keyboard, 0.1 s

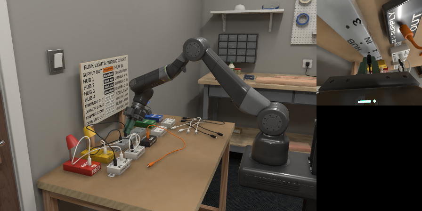R -161 500 1311, -39 81 -43, 74 0 -68, 12. Base. Camera 567, 0 27 96, 100 1 0

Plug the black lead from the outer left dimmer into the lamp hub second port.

> f3 x12
